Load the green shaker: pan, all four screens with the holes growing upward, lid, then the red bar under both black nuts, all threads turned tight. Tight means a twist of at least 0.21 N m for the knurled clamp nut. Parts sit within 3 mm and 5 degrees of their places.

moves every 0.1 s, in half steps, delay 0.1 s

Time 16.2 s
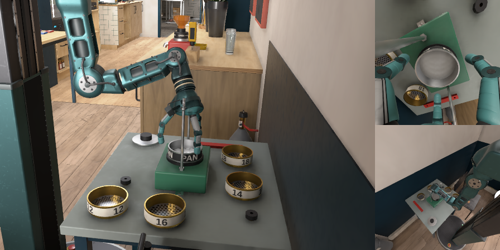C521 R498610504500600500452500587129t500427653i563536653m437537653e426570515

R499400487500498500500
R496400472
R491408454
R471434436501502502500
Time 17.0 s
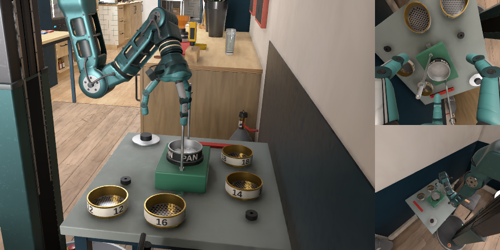C521 R488583487500600500455500590130t500427653i564537653m437537653e432570511

R416532436498530501500
R419542439498534501500
R423548439500536500500
R426556441500538500500
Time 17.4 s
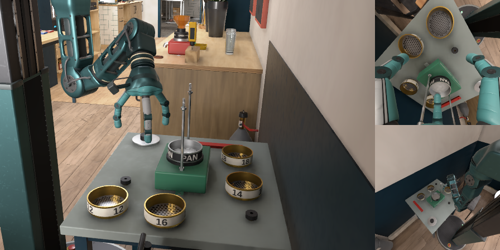C521 R468591471501600500479500598130t500427653i564537653m437537653e418571514

R428560442498538501500
R436572445498536501500
R445582452498534501500
R459590464498526501500
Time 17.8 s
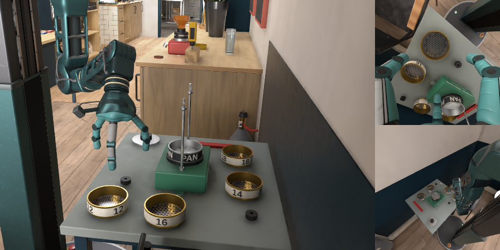C521 R454604460501600501505499600130t500427653i564537653m437537653e412570520

R473592474498518501500
R485580484498510501500
R493558494
R499532498498502501500
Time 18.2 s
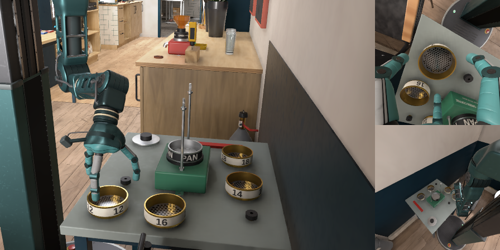C521 R449622455501600501517499599130t500427653i564537653m437537653e411570523

R500512500
hold
hold
R500506500t500502500
R500514500t500506500i497498500m503498500
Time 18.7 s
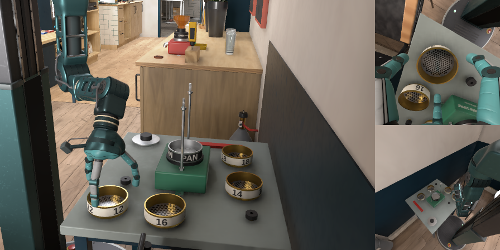C521 R449624455501600500517500598130t500427653i564537653m437537653e410570523

R501520502
R503522501499500503500i497498500
R502526499i497498500m503498500
R500526500t500501500i497498500
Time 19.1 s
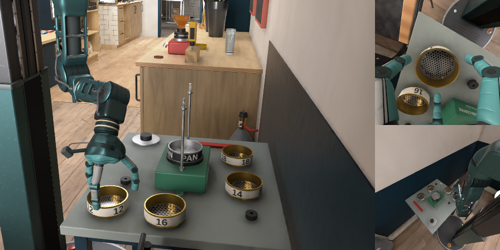C521 R449628455500600500517500598122t500432653i561535653m439535653e410570523

R500520500t500501500i497498500m503498500
R500516500t500502500i496498500m503498500
Rt500503500i496498500
Rt500503500i496498500m503498500
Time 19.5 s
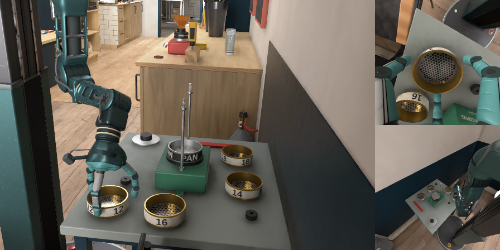C521 R449633455499600500517500598116t500434653i557533653m443533653e410570523

Rt500503500i496498500m503498500
Rt500503500i496498500m503498500
Ri496498500m503498500
Rt500503500i496498500m503498500
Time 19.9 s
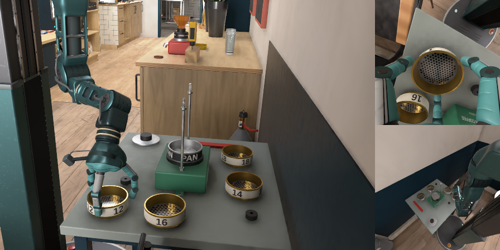C521 R449633455499600500517500598106t500438653i552530653m446531653e410570523

Rt500503500i501500500m503498500
Rt500503500i501501500m503498500
Rt500499500i499499500m501500500
Rt500506500i489494500m509495500
Rt500513500i481489499m518490499
Rt500518499i477487497m523487497
R500498500
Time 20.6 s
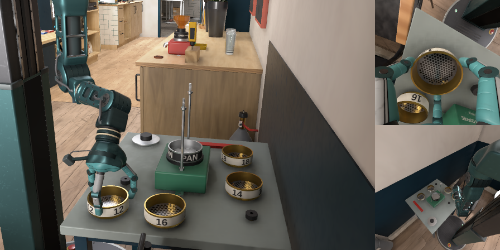C521 R449633455499600500517500598099t500441653i549528653m450529653e410570523

R500484500
R500464500
R504440500500498500500
R511422500500496500500
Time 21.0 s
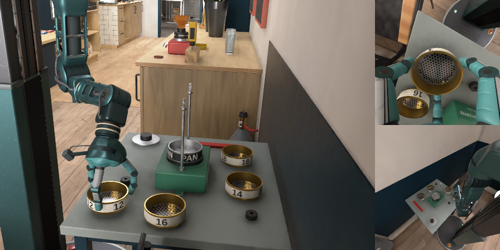C521 R449628455499600500517500598098t500441653i549528653m450529653e410570523

R522406500500494500500
R535400502500490500500
R550402502502486499500
R561406502502482499500
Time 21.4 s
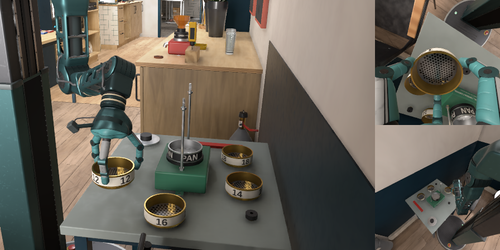C521 R454608455500600499512501599098t500441653i549528653m450529653e412571520

R572416504500480500500
R582424507500478500500
R590432511502476499500i479487497m521486497
R593438514502474499500i479487497m521486497
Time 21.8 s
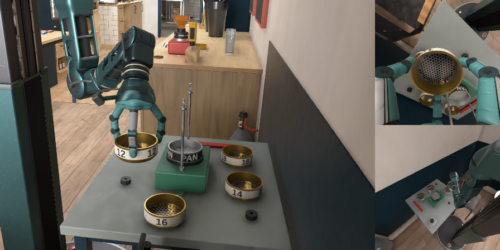C521 R470591456500600499497501600098t500441653i549528653m450529653e424571509

R596444517502474499500i479487497m521486497
R598448520500474500500i479487497m521486497
R595452526500476500500i479487497m521486497
R596456532500476500500i479487497m521486497
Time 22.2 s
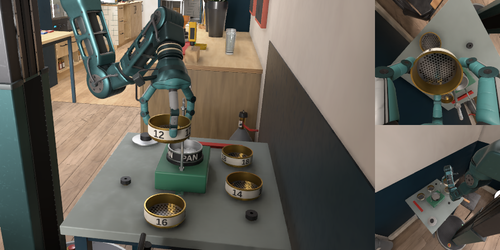C521 R488581459500600500480500598098t500441653i549528653m450529653e441567501

R595462541501476497500i479487497m521486497
R593468552501476497500i479487497m521486497
R583476567502478499500i479487497m521486497
R573486579500482500500i479487497m521485497
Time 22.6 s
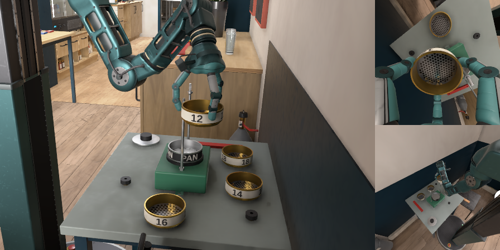C521 R508573468500600500463500593098t500441653i549528653m450529653e456561501

R554500591499486498500i479487497m521485497
R531514599501490497500i479487497m520485497
R497530598i479487497m520485497
R466544586i479487497m520485497
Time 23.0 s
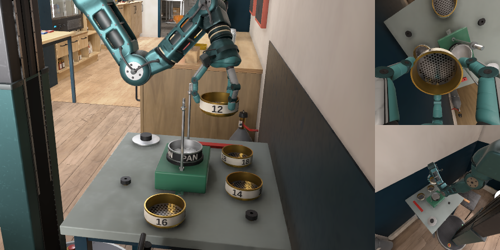C521 R520573489500600500453500588098t500441653i549528653m450529653e462558509

R440556566500504500500i479487497m520485498
R428564547500508500500i479487497m520485498
R427576532500510500500i479486497m520485497
R433582521502508499500i479486497m520485497
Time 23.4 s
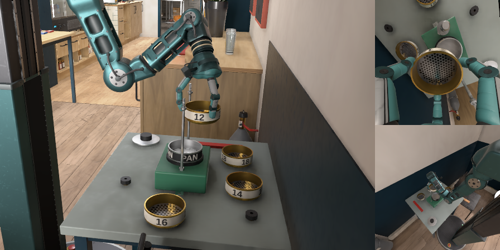C521 R508586502500600499456501590098t500441653i549528653m450529653e448565515

R451582512503506501500i479486497m520485497
R471574507i479486497m520485498
R486556503500502500500i479486497m520484498
R496538501i479486497m520484497
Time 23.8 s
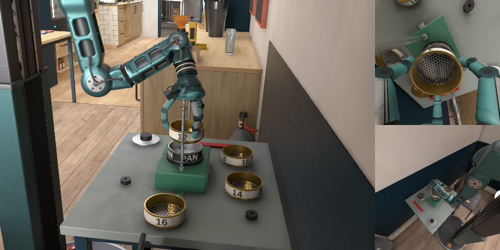C521 R498603505500600500459500591098t500441653i549528653m450529653e431570515

R500518500i479486497m520484497
Ri479486497m520484497
Ri479486497m520484497
Ri479486497m520484497
Ri479486497m520484497
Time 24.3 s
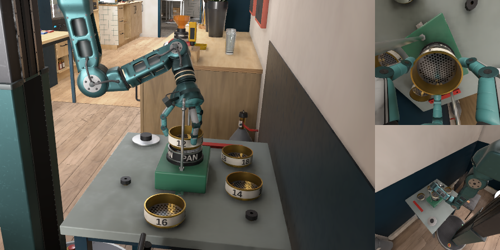C521 R498606505500600500460500591098t500441653i549528653m450529653e429570515

R502502499i479486497m520484498
R501506497i479486497m519484498
R499508498i479486497m519484497
R497510499i479486497m519483497
R498510501i480486497m519483497
